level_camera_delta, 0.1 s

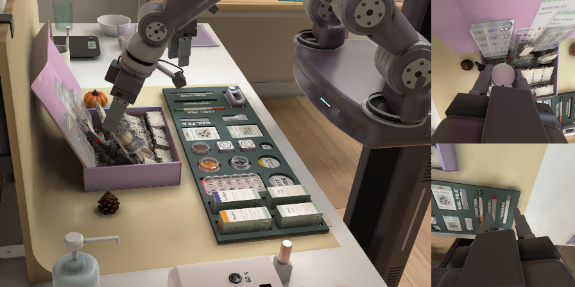R -51 546 1307, 1 100 0, -53 0 85, 46. L -161 532 937, -36 93 4, 6 -2 100, 51. Base. Camera 674, 5 52 85, 100 -9 0

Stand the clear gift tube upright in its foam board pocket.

R500500500500500500500 L530477499481532513498 B500500500
